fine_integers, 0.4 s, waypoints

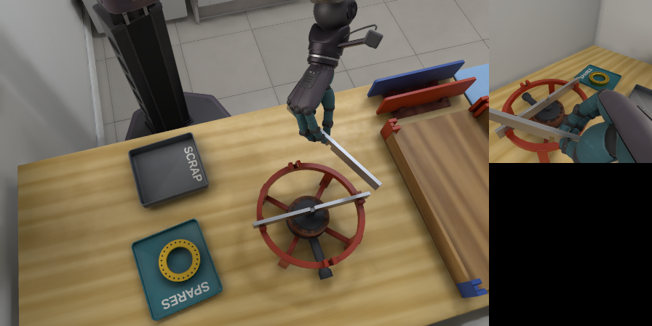R 601 102 171, 57 0 -82, 6 -100 5, 2, tips 15 38 124, 23 55 126, 7 54 125, -10 43 56, -22 42 51. Camera 783 -243 807, -33 25 -91, 61 79 0
60117,10220,17066,29709,1171,9273,182,1522,3783,12360,2346,5496,12556,686,5433,12511,-1012,4323,5572,-2188,4174,5064

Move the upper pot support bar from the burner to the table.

56146,15172,9825,29945,4916,9245,50,1801,6027,11416,2107,4317,12045,541,4245,11917,-1043,4265,5596,-2148,4175,5062
